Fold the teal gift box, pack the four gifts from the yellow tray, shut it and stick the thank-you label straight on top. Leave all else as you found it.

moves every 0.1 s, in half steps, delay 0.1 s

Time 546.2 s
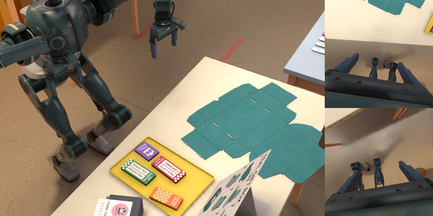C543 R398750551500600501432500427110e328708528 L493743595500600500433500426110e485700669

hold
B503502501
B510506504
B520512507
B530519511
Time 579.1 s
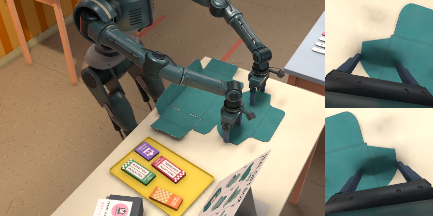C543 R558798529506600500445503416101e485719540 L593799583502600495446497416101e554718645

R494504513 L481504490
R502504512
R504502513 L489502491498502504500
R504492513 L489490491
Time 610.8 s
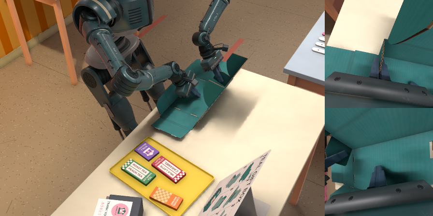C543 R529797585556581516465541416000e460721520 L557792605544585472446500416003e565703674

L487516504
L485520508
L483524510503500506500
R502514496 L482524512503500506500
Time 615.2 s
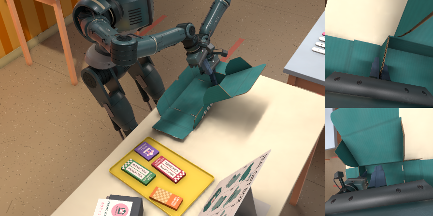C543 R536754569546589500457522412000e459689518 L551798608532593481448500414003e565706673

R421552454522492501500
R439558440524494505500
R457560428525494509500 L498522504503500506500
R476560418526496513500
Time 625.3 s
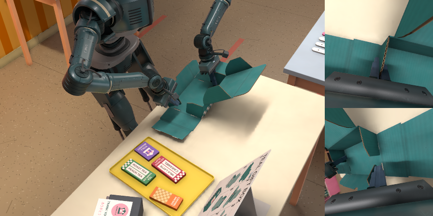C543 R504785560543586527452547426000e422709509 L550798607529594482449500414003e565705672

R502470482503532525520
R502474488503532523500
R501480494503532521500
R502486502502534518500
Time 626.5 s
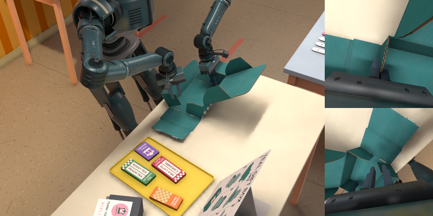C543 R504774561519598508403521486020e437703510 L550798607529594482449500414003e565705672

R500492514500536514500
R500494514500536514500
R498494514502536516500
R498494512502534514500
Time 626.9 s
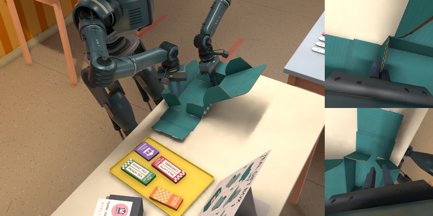C543 R503773564511599505401510512020e444703511 L550798607529594482449500414003e565705672

R500494512500532514500
R501496508501520508500
R502498502499508504500
hold
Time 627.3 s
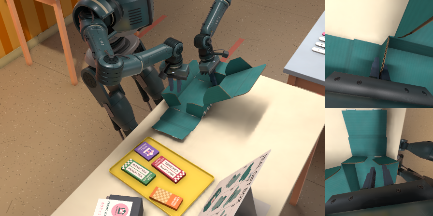C543 R503771566503600504406501533020e449702513 L550798607529594482449500414003e565705672

hold
R489518505e498504500
R481532510e494508497
R492530503
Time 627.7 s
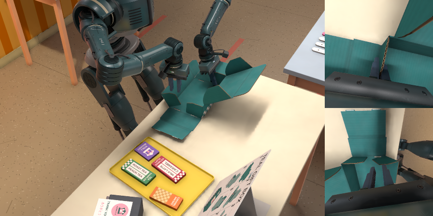C543 R502772566503600504406501533020e449703513 L550798607529594482449500414003e565705672

R513520492
R526514485
R528512485
R528512485
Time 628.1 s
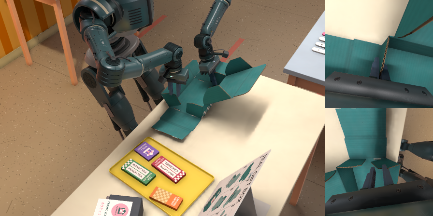C543 R503777566502600504406501533020e450704513 L550798607529594482449500414003e565705672

R526514483
R526516483
R524518485
R524520487
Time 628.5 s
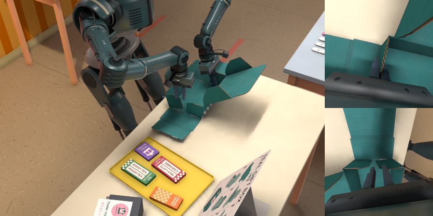C543 R508779562503600504406501533020e452706514 L550798607529594482449500414003e565705672

R520522488
R513524494
R504522497
R502520498
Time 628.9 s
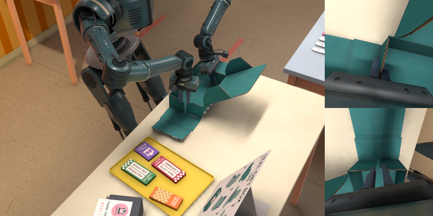C543 R512782560503600504406501533018e454707515 L550798607529594482449500414003e565705672

hold
hold
L499512506503502504521
L499502504
L499500504502500502500
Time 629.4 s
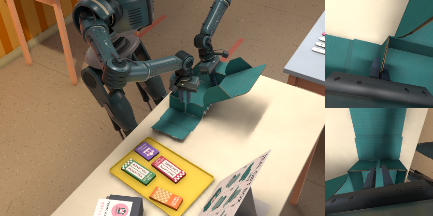C543 R513783560503600504406502533018e454707515 L550798607529594482448500414003e565705672

L502496502
L491474505502500502500
L483448510503500504500
L476430515501500508500
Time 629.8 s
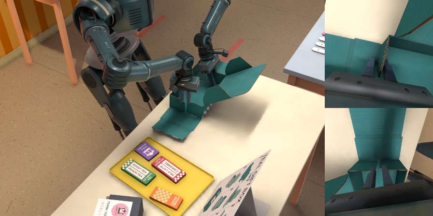C543 R513783560503600504406501533018e454707515 L549796609528595483448500414024e565703673

L473428519496502514476e502454547
L475436525491506523500e499458570
L480448532486508530500
L487466541482506534500
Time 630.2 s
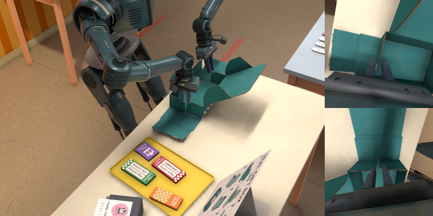C543 R513783560503600504406501533018e454707515 L544781613518596480447493415011e565694683

L492480547480506534500
L494490550480506534500
L491492551482504534500
L483496554483504534500
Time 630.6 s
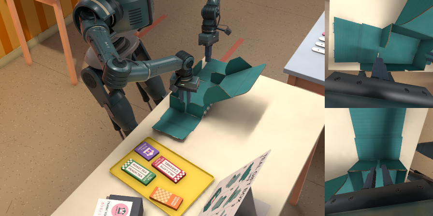C543 R513783560503600504406501533018e454708515 L541775622494594466448468421000e561695708

L473498555483504534500
L461502553484502532500
L449508552486500528500
L448516542491500519500
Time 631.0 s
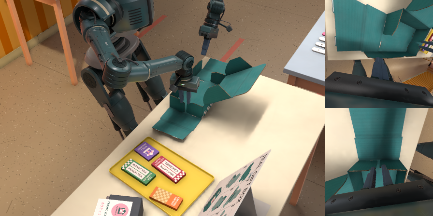C543 R513783560503600504406501533018e454708515 L536775634472585455458447427000e550700728

L458520529497500510500
L476516513499502504500
hold
L500502498
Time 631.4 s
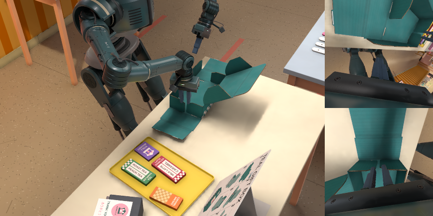C543 R513783560503600504406501533018e454708515 L527778640465580451463440429000e544703736

L502500498500500500500
L501504496502500498500
L495516489511500491500
L490530481518500486500
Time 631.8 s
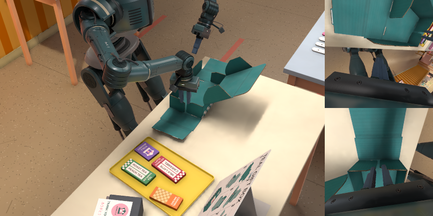C543 R513783560503600504406501533018e454708515 L527778640465580451462440429000e545703735

L503538478514500488500
L519538480507500495500
L535528478
L546518474
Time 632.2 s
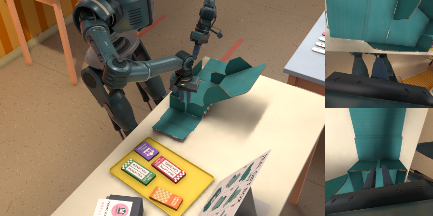C543 R513783560503600504406501533018e454707515 L527785637471586459458450424000e552703725

L549510466
L545508461
L536508452
R496518498 L525510447
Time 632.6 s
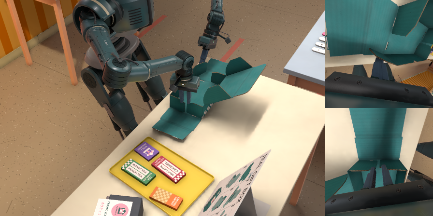C543 R513783560503600504406502533018e454707515 L536788630470586459458450424000e556704718

L511512443
L499512443504500497500
L487512446509500493500e524494424
L478510451515500490500e522486410
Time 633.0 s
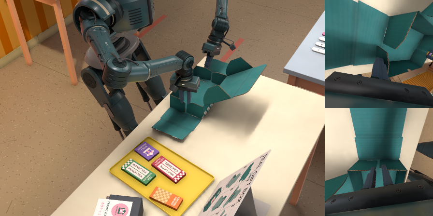C543 R513783560503600504406502533018e454708515 L539790619471587460458451424000e561706706

L469510458522500487500
L462508467526502485500
L461504477524502485500
L461502487522500487500
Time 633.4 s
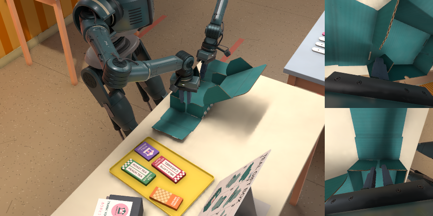C543 R513783560503600504406502533018e454707515 L533791610478594474453466418000e565703687

L463500493518500488500
L468500498513500492500
L484500500
L494500501
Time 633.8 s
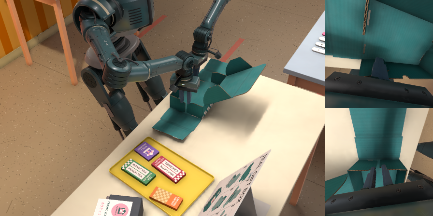C543 R513783560503600504406502533018e454707515 L525791608487598486451482415000e565701673

hold
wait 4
L504502501
L526502503489500507500
L550500506478500515500
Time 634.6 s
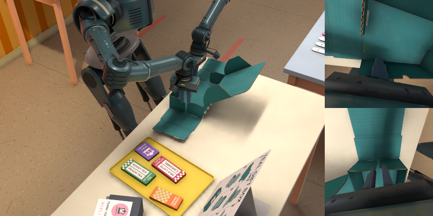C543 R513783560503600504406502533018e454707515 L524791609487598487451482415000e565701673

L560498518469498518500
L557496528467498518500
L552488547470500512500e481508619
L557480562473500505500e470498623
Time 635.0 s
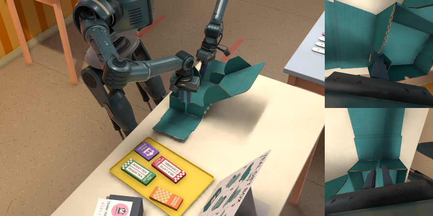C543 R513783560503600504406502533018e454707515 L535791612476592469455461420000e565704693

L561472570479500491500e460492620
L567470573482500482500e451490615
L571476576486494482500e444494604
L571488576489486489500e442500591
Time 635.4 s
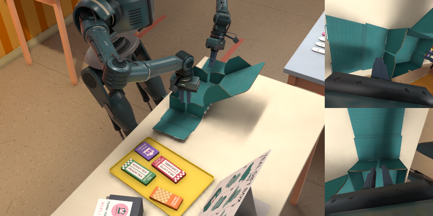C543 R513783560503600504406502533018e454708515 L547785627480586453453450427000e556703719

L565508571492476499500e451504568
L559522562495470509500
L551528555496470514500
L542526546496472514500
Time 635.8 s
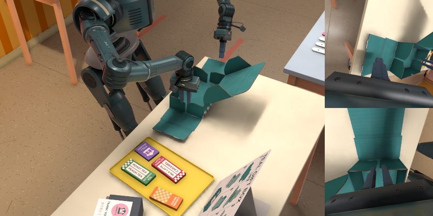C543 R513783560503600504406502533018e454708515 L561786642490583446463446424000e546703734

L527516528
L511506509500494502500
hold
hold
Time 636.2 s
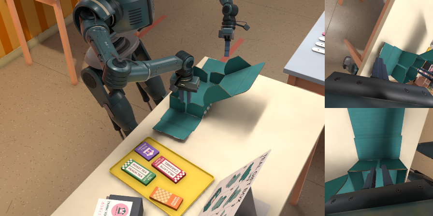C543 R513783560503600504406502533018e454708515 L567789648492582443476443422000e543704737

hold
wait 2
L501502496
hold
hold
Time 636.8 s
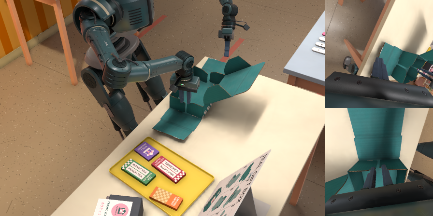C543 R513783560503600504406502533018e454708515 L567789648492582443476443421000e543704737

hold
L496522501500498500500
L492542503500496500500
L492546501
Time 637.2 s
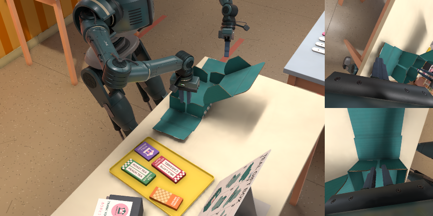C543 R513783560503600504406502533018e454708515 L566791648492582443477443421000e544705736

L495534495500498500500
L492518487
L487504478
L485490474
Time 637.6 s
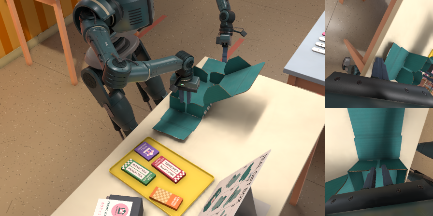C543 R513783560503600504406502533018e454708515 L564798647493582443478443421000e546706734

L486478470500500500500
L484466468500500498500
L482458467499502494500
L482454467499502492500
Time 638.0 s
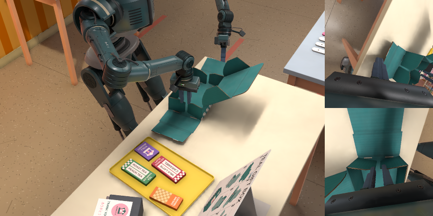C543 R513783560503600504406502533019e454708515 L562794642494582443478443421000e547705733

L482456467499502490500
L482458465502502488500
L481458463504504484520
L481460463507506481500
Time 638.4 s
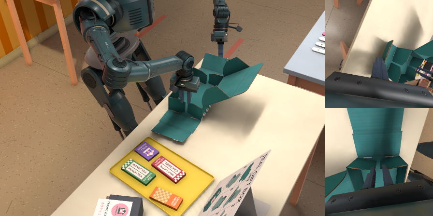C543 R513783560503600504406501533019e454708515 L558784636499582443472445421000e547704733

L481464461509506477500
L479472459513508474500
L478478455516508472540
L478488453516508472540
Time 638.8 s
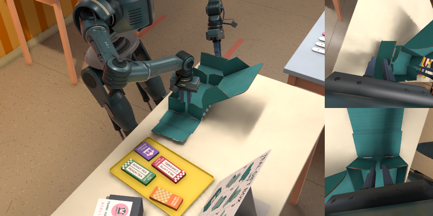C543 R513783560503600504406501533019e454708515 L554777628510585448461456419020e552702726

L478496453518508470500
L478502451518510472500
L478508451519508474500
L478518455517502478500
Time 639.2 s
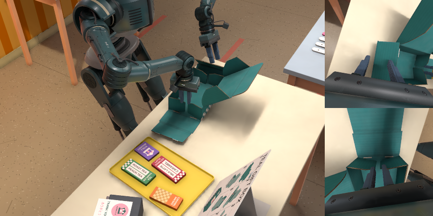C543 R513783560503600504406501533019e454708515 L549775619526587458448475418055e561703708

L477524459514496482500
L480534465514492486500e508522394
L483544474513492490482
L488552484511494493500
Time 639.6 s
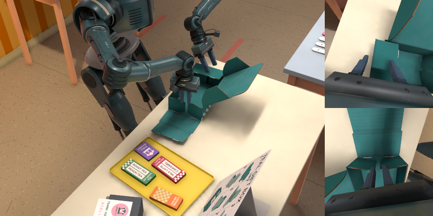C543 R513783560503600504406501533019e454708515 L544779610539586468448492415059e565707685

L495560495511494495500
L502580500516492498500
R504504497502500500500 L504504497502500502500e500500502
L506504501501502504500e501492508
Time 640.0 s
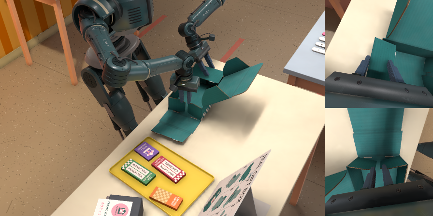C543 R513783560504600504406503533020e454707515 L543781607547583471451496413049e564710676

L508506499504502499510e500500498
L500508502504500499508e499506494
Le500500498
hold
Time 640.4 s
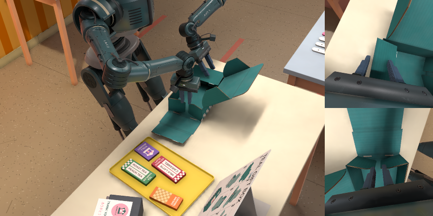C543 R514783560504600505406502533019e454707515 L543781607545584470450496413051e565710677

hold
R500508498 L500508502497508510500
R502510496 L496510499492514517500
L492508497492512513500
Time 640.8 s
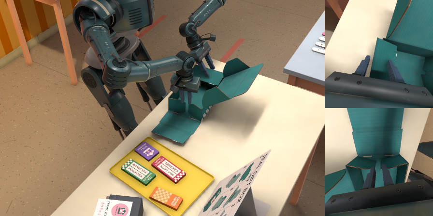C543 R514783560504600505406502533019e454707515 L543781607543585469449494414050e565709679

L489508491497506508500
L490506487
L492506487504500501500
L494508487504498499500
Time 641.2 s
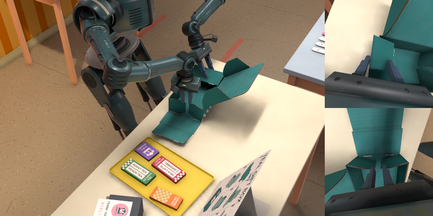C543 R514783560504600505406502533020e454707515 L541782605536586463446487417050e565710682

L495510489506496497500
L499514492509494495500
L501516494511494495500
L502514496
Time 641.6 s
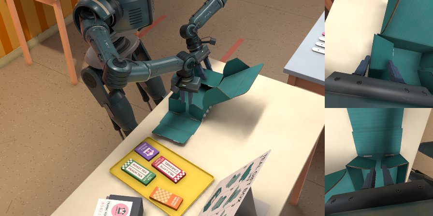C543 R514783560504600505406502533020e454707515 L540783603539586468448492415050e564711675

hold
hold
L500502500
L500504500502500500491
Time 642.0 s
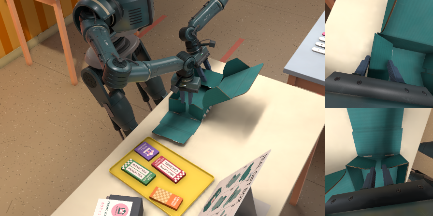C543 R514783559504600505406502533020e454707515 L540785603541587471449495414050e564712673

L502510502504498499500
L503520504506496497500e496506483
L503528504506494497500e494512481
L505530505509494495500e493514477
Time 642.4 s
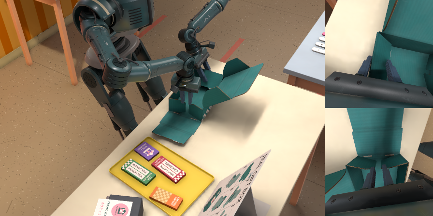C543 R514783559504600505406502533020e454707515 L541787603543587475451499413041e564713671

L508530503511494495500e495514479
L510530503509494495489e493514479
L509528507
L509524511498500502479
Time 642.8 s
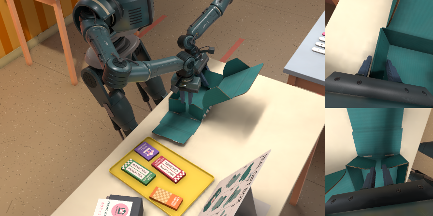C543 R514783559504600505406502533020e454707515 L542793604547587481454505411037e562716667

L510518513493504505500
L509508511494504503490
L507502509498502502490
L505498507500502500490
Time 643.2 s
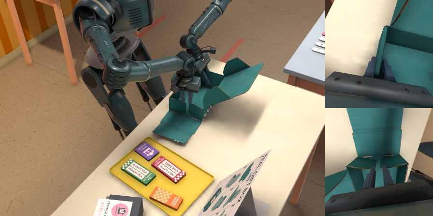C543 R514782559504600505406502533020e454707515 L543795606544587477452500412018e563716672

L504496502
hold
hold
hold
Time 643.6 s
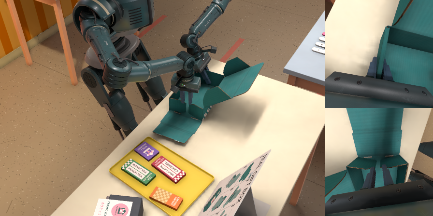C543 R514782559504600505406502533020e454707515 L543794607543587476452500412012e563716673

hold
hold
hold
hold
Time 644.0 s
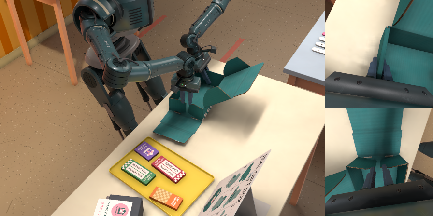C543 R514782559504600505406502533020e454707515 L543794607543587476452500412012e563716673

hold
L500504498500500500505
L500508498
L500508500
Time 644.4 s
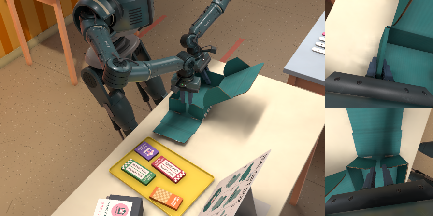C543 R514782559504600505406502533020e454707515 L543795606543587476452500412017e563716673

L502504502500500500491
L502500502
L502498502
L500494500
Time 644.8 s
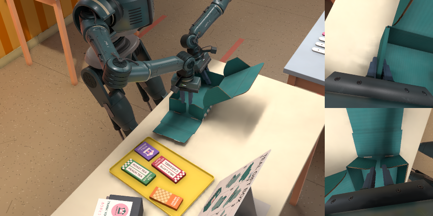C543 R514783559504600505406502533020e454707515 L544795607543587477452500412011e563716673

L500492498
L500494498
hold
hold
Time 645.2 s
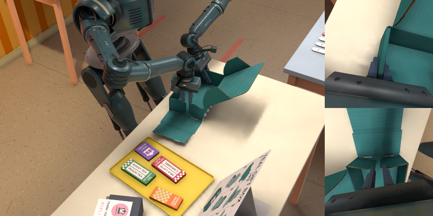C543 R514782559504600505406502533020e454707515 L544794607543587477452500412010e563716673

L500498498500500500500
hold
L500502498
L500514498
